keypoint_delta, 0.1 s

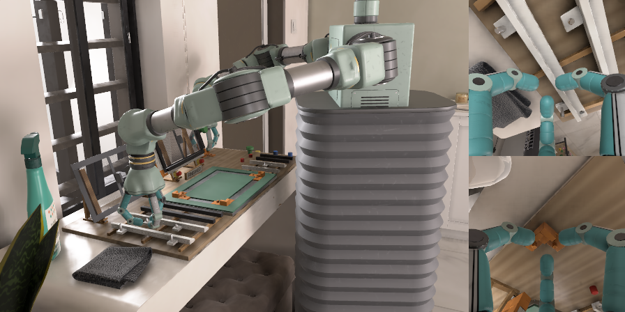R -125 468 1693, 0 100 -1, 98 -1 -20, 33, tips 0 -24 132, 21 12 132, -21 12 133. L -221 454 971, 0 100 0, 43 0 90, 23, tips 0 20 133, 17 -10 132, -17 -10 132. Base. Camera 504, -1 28 96, 100 3 0

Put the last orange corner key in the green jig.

R499500500496500500505500499t500501500i500499500m500500500 L500500500502500504498500496i500500500m500500500 B500500500
